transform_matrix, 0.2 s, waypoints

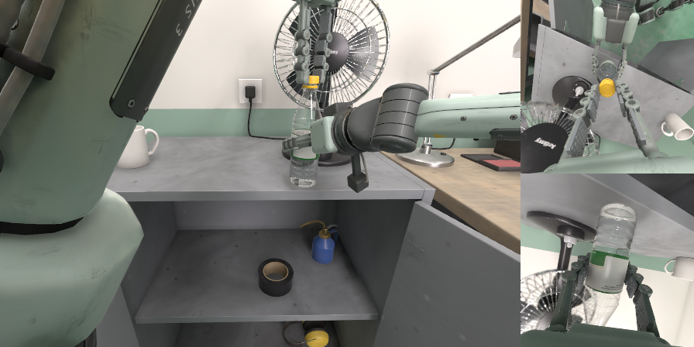R 550 340 984, 45 81 -37, -88 48 0, 55. L 545 330 1126, 0 0 -100, -99 15 0, 30. Head 44 23. Camera 134 64 1125, 66 64 -39, 69 -72 0
right matrix: -0.180 -0.877 0.445 0.550 -0.328 0.480 0.813 0.340 -0.927 0.000 -0.374 0.984; gripper: 0.055
left matrix: -0.153 -0.988 -0.003 0.545 -0.988 0.154 -0.004 0.330 0.004 0.003 -1.000 1.126; gripper: 0.030
head: 0.768 0.403

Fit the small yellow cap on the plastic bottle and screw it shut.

right matrix: -0.181 -0.877 0.444 0.550 -0.330 0.480 0.813 0.340 -0.926 0.001 -0.377 0.984; gripper: 0.047
left matrix: -0.153 -0.988 0.003 0.546 -0.988 0.153 0.002 0.331 -0.003 -0.003 -1.000 1.124; gripper: 0.044
